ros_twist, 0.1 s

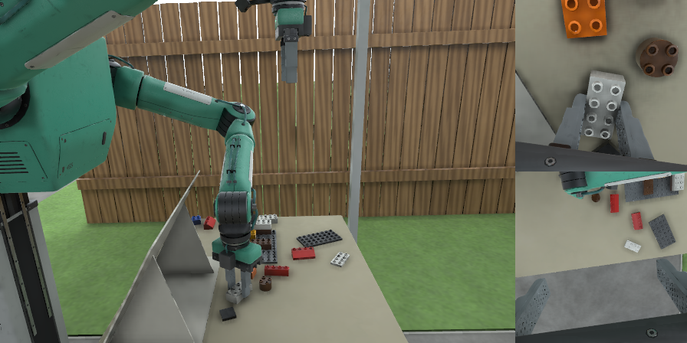R 578 6 504, 0 0 -100, 0 100 0, 110. L 452 -29 20, 0 0 -100, 83 -56 0, 31. Base. Camera 512 -731 521, -1 96 -29, 100 0 -4

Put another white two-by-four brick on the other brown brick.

right_twist: {linear: {x: 0.000, y: 0.000, z: 0.000}, angular: {x: 0.00, y: 0.00, z: 0.00}}
right_gripper: {position: 0.110}
left_twist: {linear: {x: 0.008, y: 0.005, z: 0.073}, angular: {x: 0.01, y: 0.01, z: -0.09}}
left_gripper: {position: 0.000}
cmd_vel: {linear: {x: 0.000, y: 0.000}, angular: {z: 0.00}}
